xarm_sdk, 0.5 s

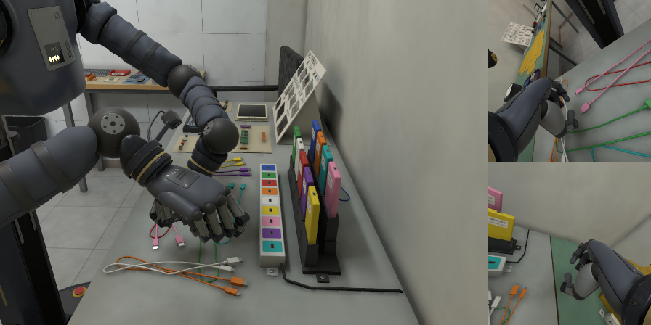R 487 -321 913, 30 0 -96, 86 -43 27, 11, tips 18 28 106, 18 66 108, 6 44 74, -10 40 66, -22 39 60. L 372 -126 787, 6 -17 -98, 95 31 0, 9, tips 18 -30 106, 18 -64 108, 6 -43 74, -10 -40 66, -22 -39 60. Base. Camera 536 -781 1265, -3 90 -44, 100 4 1
right.set_servo_cartesian([487.4, -321.4, 913.0, 164.3, -7.2, 65.8])
right.set_gripper_position(99)
right.move_thumb(17.5, 28.3, 106.3)
right.move_index(17.5, 65.5, 107.9)
right.move_middle(6.4, 43.5, 74.2)
right.move_ring(-9.7, 40.1, 66.3)
right.move_little(-21.5, 39.0, 60.1)
left.set_servo_cartesian([372.4, -125.9, 787.0, 179.9, 10.0, 107.8])
left.set_gripper_position(82)
left.move_thumb(17.6, -29.5, 106.3)
left.move_index(17.7, -64.2, 107.8)
left.move_middle(6.4, -43.4, 74.3)
left.move_ring(-9.9, -40.0, 66.1)
left.move_little(-21.5, -39.0, 59.7)
base.move(0.0, 0.0, 0.0)

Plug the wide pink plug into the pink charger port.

right.set_servo_cartesian([487.6, -321.3, 912.8, 164.3, -7.2, 65.8])
right.set_gripper_position(101)
right.move_thumb(17.6, 28.1, 106.4)
right.move_index(17.1, 65.2, 108.2)
right.move_middle(6.4, 43.5, 74.3)
right.move_ring(-9.8, 40.1, 65.7)
right.move_little(-20.8, 38.8, 59.7)
left.set_servo_cartesian([372.5, -124.5, 739.4, 180.0, 9.9, 112.9])
left.set_gripper_position(83)
left.move_thumb(17.3, -29.9, 105.7)
left.move_index(17.6, -64.4, 107.9)
left.move_middle(6.4, -43.4, 74.6)
left.move_ring(-10.8, -40.1, 66.0)
left.move_little(-20.6, -39.1, 59.0)
